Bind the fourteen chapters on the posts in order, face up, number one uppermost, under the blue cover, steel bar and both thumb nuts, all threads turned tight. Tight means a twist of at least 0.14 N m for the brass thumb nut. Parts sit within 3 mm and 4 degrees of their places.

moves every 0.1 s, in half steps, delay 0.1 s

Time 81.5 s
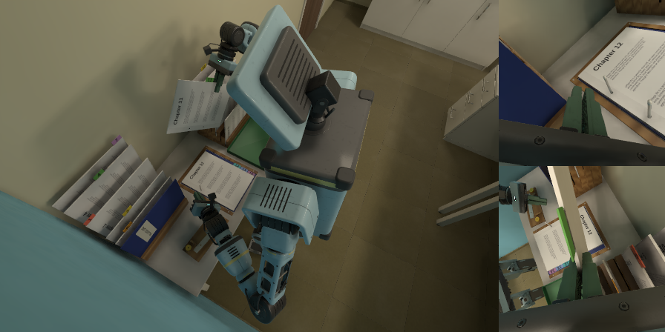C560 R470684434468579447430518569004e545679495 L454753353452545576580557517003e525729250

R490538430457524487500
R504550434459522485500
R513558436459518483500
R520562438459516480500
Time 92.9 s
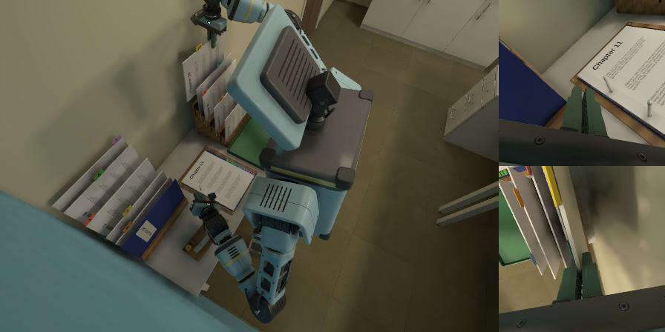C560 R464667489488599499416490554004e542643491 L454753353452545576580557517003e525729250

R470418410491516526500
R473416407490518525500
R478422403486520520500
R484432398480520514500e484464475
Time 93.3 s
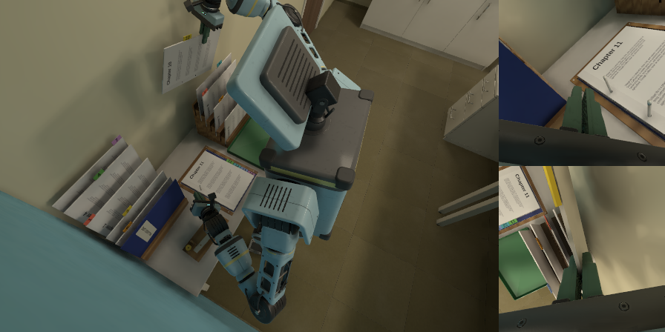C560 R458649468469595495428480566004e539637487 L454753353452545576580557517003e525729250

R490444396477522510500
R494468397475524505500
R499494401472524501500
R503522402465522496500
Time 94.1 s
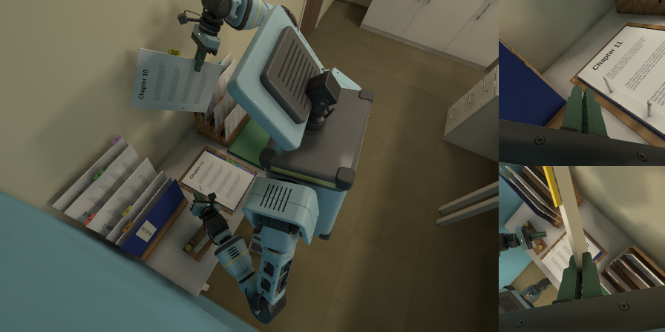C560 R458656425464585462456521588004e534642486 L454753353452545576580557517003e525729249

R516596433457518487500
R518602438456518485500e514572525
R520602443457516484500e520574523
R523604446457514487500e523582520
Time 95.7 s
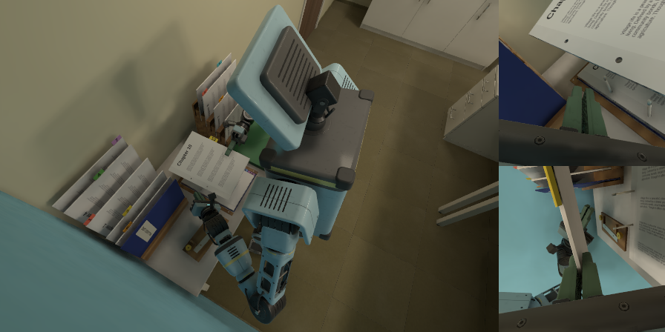C560 R487739393455517412504599517004e572716486 L454753353452545576580557516003e525729249

R535576501484506500500
R523566499490504501500
R510550499
R503536500499500498500
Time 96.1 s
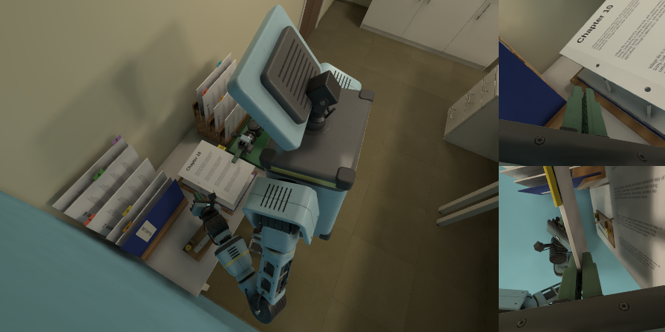C560 R492754393452510413504600509004e583727476 L454753353452545576580557516003e525729249

R502520499e499506493
Re497500500
hold
hold
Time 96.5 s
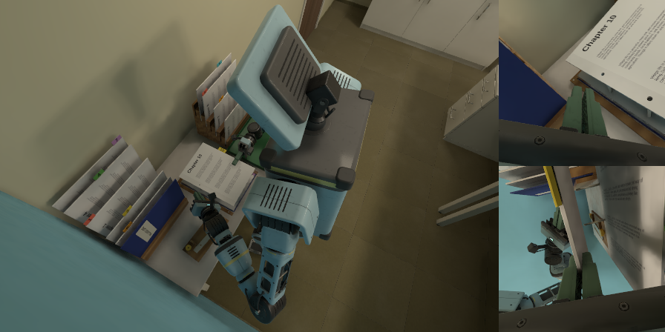C560 R492757393453510413505599509004e583727476 L454753353452545576580557517003e525729250

R500502503
R498506504500500503500
R500510503
R500512500498500501500
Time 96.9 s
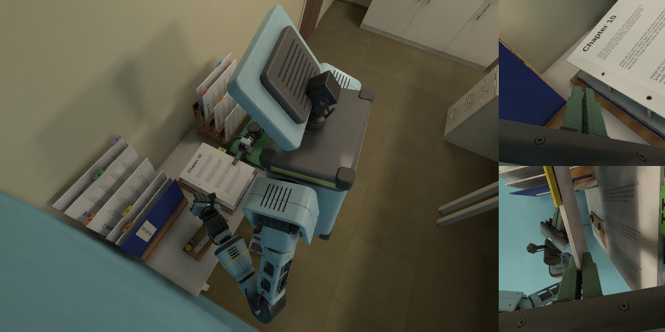C560 R492758394452510413504600509004e583728475 L454753353452545576580557517003e525729250

R500514500
R499514498
R500508500
R500502500
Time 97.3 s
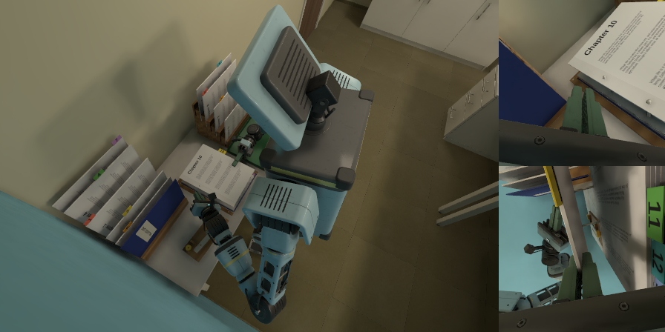C560 R492761393453510413505600509004e583729473 L454753353452545576580557517003e525729249

hold
hold
R499504498506500498500
R497510497512500495500
R497508497512500495500
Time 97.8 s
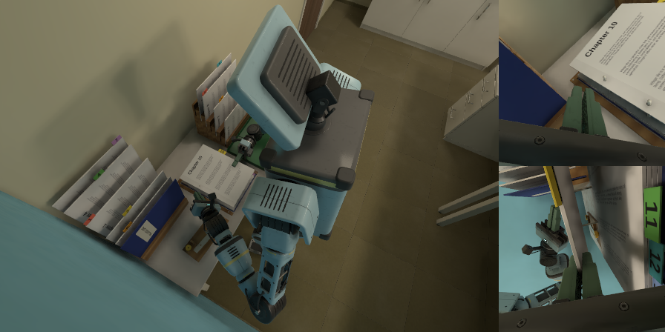C560 R492762393453514413507599512004e582728475 L454753353452545576580557517003e525729250

R500508497510500494513
R499504498
hold
hold
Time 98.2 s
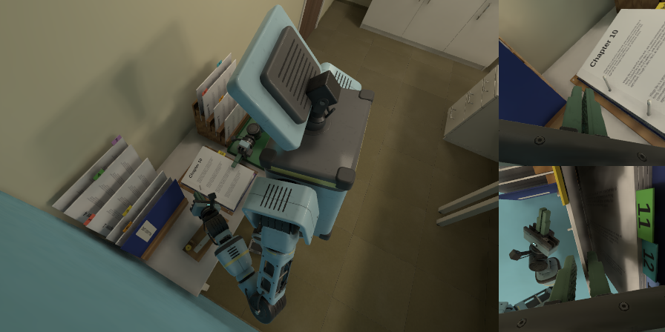C560 R492763393453521414510598518017e579726477 L454753353452545576580557517003e525729250

hold
hold
R503504500506498498500
R504510502510494494500
R504512505513492494500
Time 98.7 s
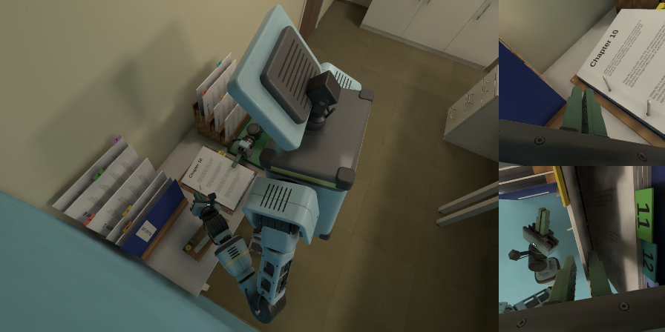C560 R492764393455524414511597521017e577724479 L454753353452545576580557517003e525729250

R506516510518490493500
R512520516522488492500e461456534
R515524521525486489500
R516524525525486489500
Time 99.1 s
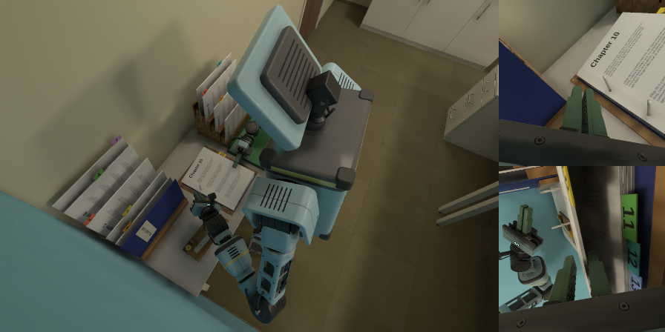C560 R494767395462536415514593533017e572718484 L454753353452545576580557517003e525729250

R518520530523488490500
R518508530516492494500
R518494530509496498500
R518476530500498500500
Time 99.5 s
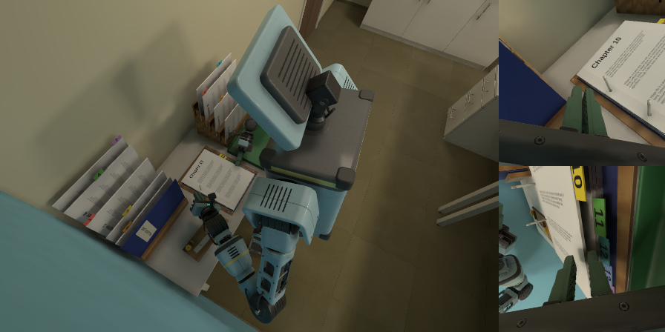C560 R498771401472552419517585549017e568709490 L454753353452545576580557517003e525729250

R515462529494502502500
R516466518488506505500
R518470508481508508500
R527468503472514513500
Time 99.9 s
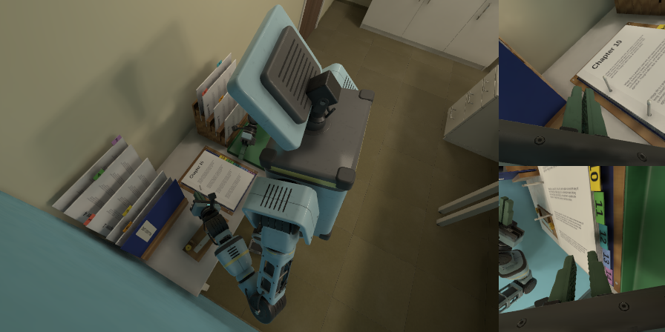C560 R502764406469546417516589544017e578706492 L454753353452545576580557517003e525729249

R538464504469518516500
R550462512469518516500e593500489
R557460517473518515500
R554462517479516513500
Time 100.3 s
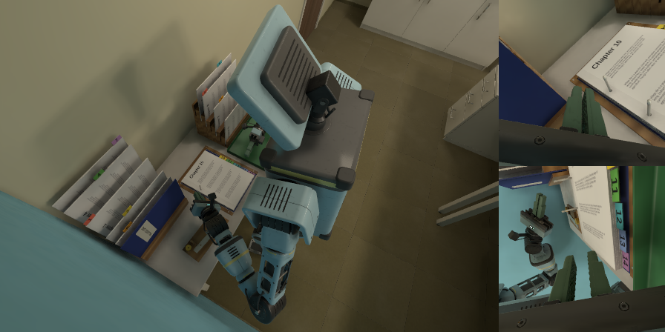C560 R511756408454524414509597522017e597707490 L454753353452545576580557517003e525729249

R548468516484512509500
R541470517487508506500
R540472519488506508500
R540474519488506508500
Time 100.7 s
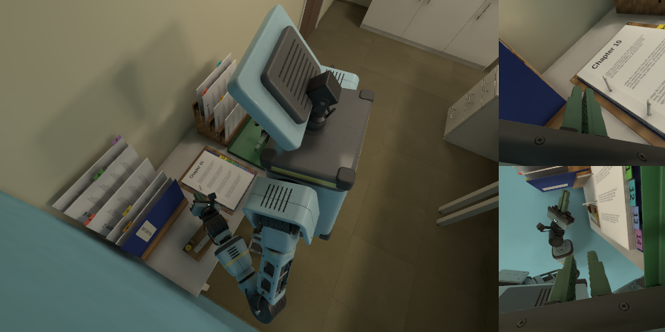C560 R521748412446511416504599510017e610701488 L454753353452545576580557517003e525729249

R541472520488506505500
R545470522490506503500
R545470522490506503500
R536470517491504505500
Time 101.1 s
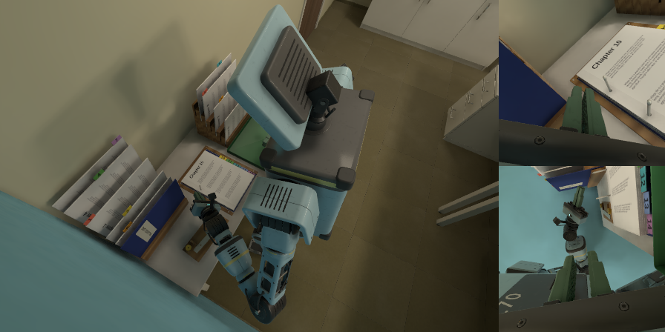C560 R531742417442502418501600502017e623696484 L454753353452545576580557517003e525729249

R525470513493504504500e541484478
R512480508e527490485
Re510498494
R500500500
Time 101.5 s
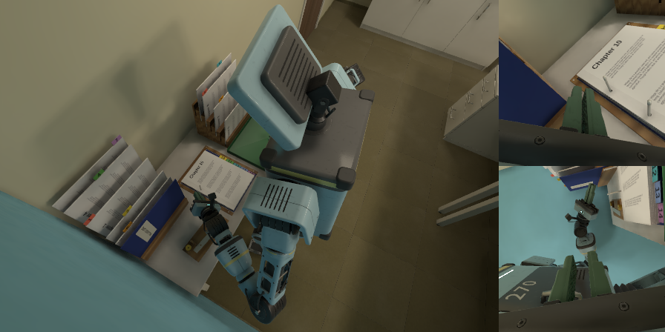C560 R535737419441498420499600498017e628693480 L454753353452545576580557517003e525729249

R500500500
hold
B500501504
B499503513
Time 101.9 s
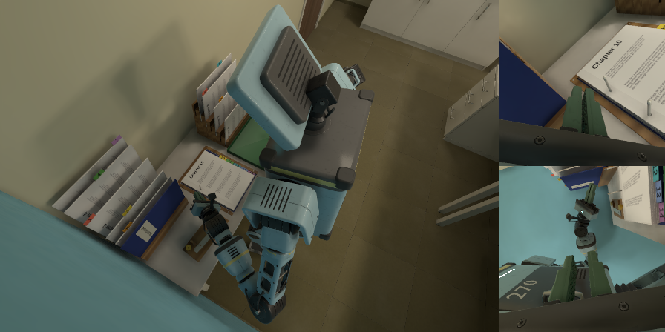C560 R535737419441498420499600498017e628693481 L454753353452545576580557517003e525729249

B498506524
B498508535
B497510545
B496512553
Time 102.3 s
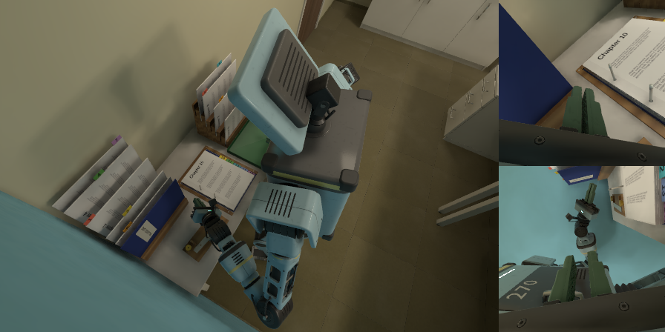C560 R530737414448498415499600498017e615693483 L455753341446545571579557523003e536729243

B496514560
B495515566
B494516572
B494517576
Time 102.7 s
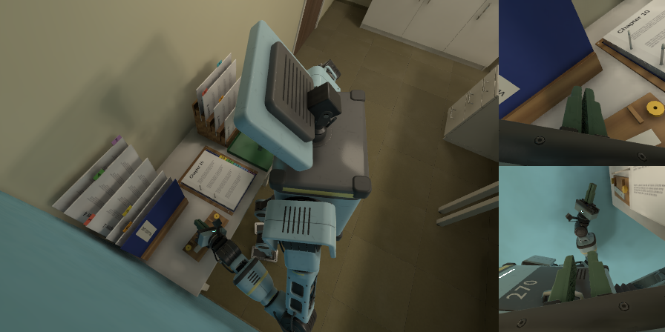C560 R519737401465498406499600498017e588693485 L459753315434545560573557538003e560729234

B494517577
B494517578
B495517576
B495517574
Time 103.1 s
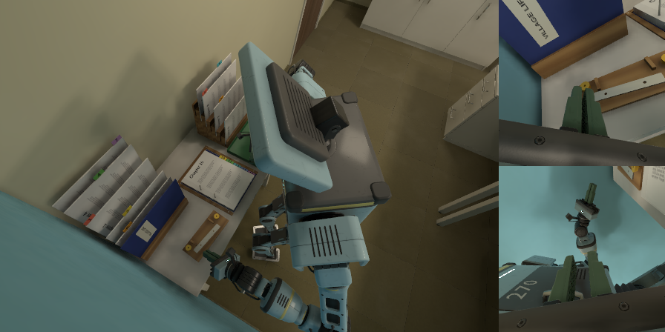C560 R511737382488498401500600498017e557693481 L473753285421545542562557554003e589729230

B495516570
B495514564
B495513557
B496511550
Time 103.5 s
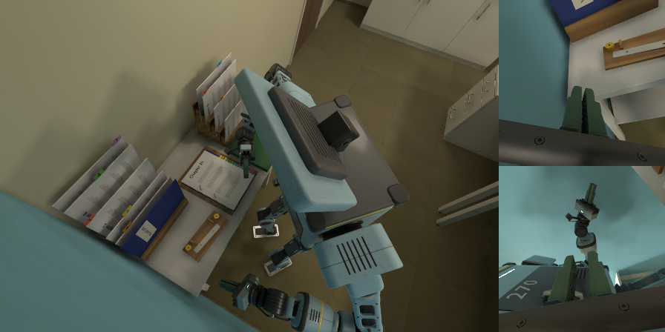C560 R507737364509498400500600498017e533693471 L490753261414545525549557566003e614729231

B497509541
B498507531
B499505521
B500502510
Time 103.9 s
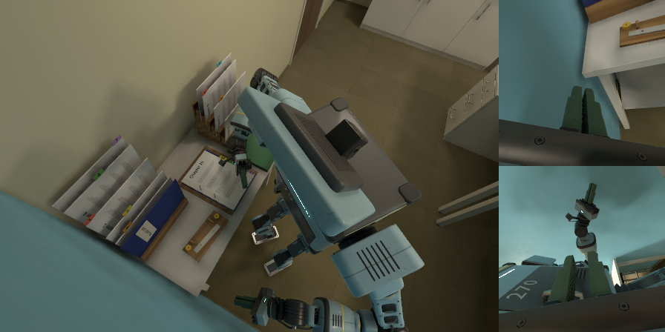C560 R506737355521498402501600498017e521693465 L501753250412545515541557571003e626729234

hold
hold
hold
hold
